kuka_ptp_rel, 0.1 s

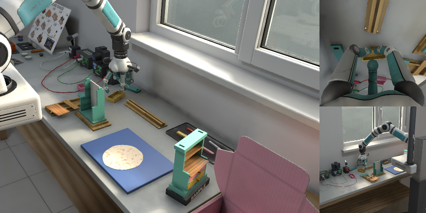R joints -25 56 77 -1 46 -115, 637 268 838, 0 -1 -100, -78 63 -1, 55, tips 0 -18 146, 17 -6 147, 39 53 146, 13 -17 94, -63 -21 147. Torso joints 714. Base. Camera -51 -873 1461, 56 68 -47, 80 -60 7

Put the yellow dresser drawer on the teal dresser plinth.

PTP_REL {A1 0.11, A2 0.40, A3 -0.07, A4 0.06, A5 -0.48, A6 -2.34}
GRIP(54.8)
